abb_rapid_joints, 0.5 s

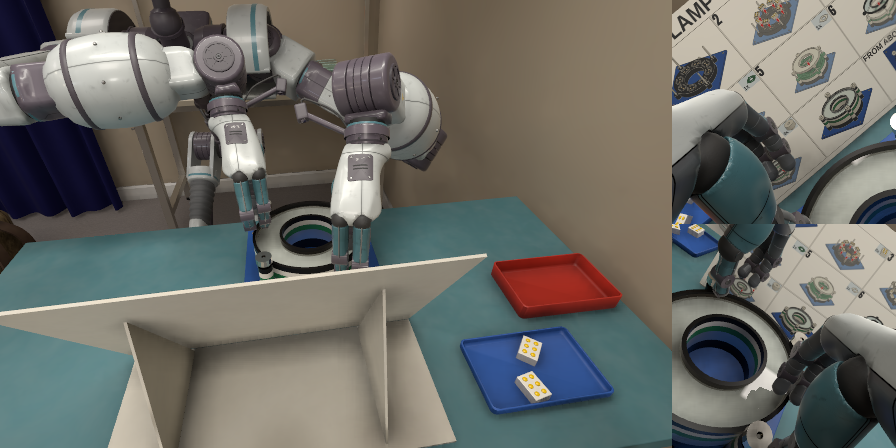R joints 129 9 -86 111 -121 94 -89, 626 222 99, 0 0 -100, 99 15 0, 46, tips 17 20 154, 33 86 154, 9 86 154. L joints 81 55 -22 108 57 -90 23, 764 381 99, 0 0 -100, -99 11 0, 47, tips 25 -19 154, 33 -86 154, 9 -86 154. Torso joints 307. Base. Camera 1206 334 482, -81 4 -59, 7 100 -2
T_ROB_R: MoveAbsJ [129.5,9.3,-86.2,110.7,-121.2,94.1,-89.1], vmax, fine, tool0;
T_ROB_R: g_MoveTo 46.4;
T_ROB_R: Set_thumb [16.7,19.6,153.8];
T_ROB_R: Set_index [33.4,86.3,154.4];
T_ROB_R: Set_middle [8.7,86.3,154.2];
T_ROB_L: MoveAbsJ [80.9,54.7,-21.8,108.3,57.2,-90.3,22.7], vmax, fine, tool0;
T_ROB_L: g_MoveTo 47.2;
T_ROB_L: Set_thumb [24.7,-18.7,154.1];
T_ROB_L: Set_index [33.4,-86.4,154.4];
T_ROB_L: Set_middle [8.7,-86.4,154.1];
Set_torso [307.4];
Set_base [0.0,0.0,0.0];

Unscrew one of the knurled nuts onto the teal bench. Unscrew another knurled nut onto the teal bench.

T_ROB_R: MoveAbsJ [129.7,6.3,-86.4,107.6,-121.3,93.9,-89.2], vmax, fine, tool0;
T_ROB_R: g_MoveTo 33.7;
T_ROB_R: Set_thumb [19.7,32.4,152.3];
T_ROB_R: Set_index [33.7,86.8,154.4];
T_ROB_R: Set_middle [8.7,86.9,154.2];
T_ROB_L: MoveAbsJ [80.9,55.4,-21.1,105.5,58.0,-88.9,19.8], vmax, fine, tool0;
T_ROB_L: g_MoveTo 32.1;
T_ROB_L: Set_thumb [21.5,-34.4,152.5];
T_ROB_L: Set_index [33.4,-86.6,154.4];
T_ROB_L: Set_middle [8.7,-86.6,154.1];
Set_base [0.5,-0.1,0.0];
